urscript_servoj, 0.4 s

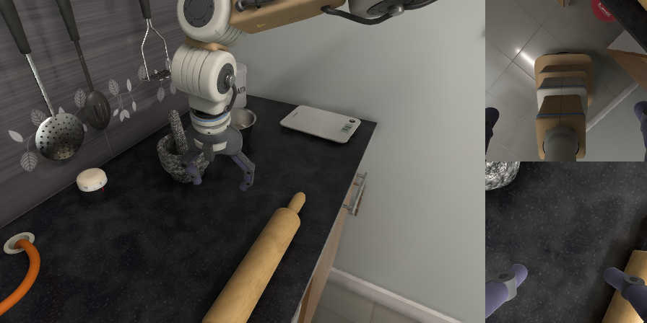R joints 90 -4 119 43 63 33 70, 493 -406 1016, -8 -21 -97, -91 42 -2, 74, tips 0 -46 145, 0 45 147. L joints 125 -14 -93 88 -79 34 -75, 283 -31 1226, 0 0 -100, 0 -100 0, 126, tips 0 75 146, 0 -74 147. Torso joints 669. Camera 565 38 1381, -21 -79 -58, -96 26 -1
servoj([1.5734, -0.0766, 2.0813, 0.7475, 1.1069, 0.5737, 1.2252]) # right
rq_move(105) # right
set_thumb([0.000, -0.046, 0.145]) # right
set_index([0.000, 0.045, 0.147]) # right
servoj([2.1787, -0.2528, -1.6194, 1.5404, -1.3717, 0.5891, -1.3023]) # left
rq_move(0) # left
set_thumb([0.000, 0.075, 0.146]) # left
set_index([0.000, -0.074, 0.147]) # left
set_torso([0.669])

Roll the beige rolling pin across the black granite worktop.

servoj([1.6367, -0.1216, 2.2703, 0.8566, 1.1482, 0.5669, 1.4410]) # right
rq_move(104) # right
set_thumb([0.000, -0.047, 0.145]) # right
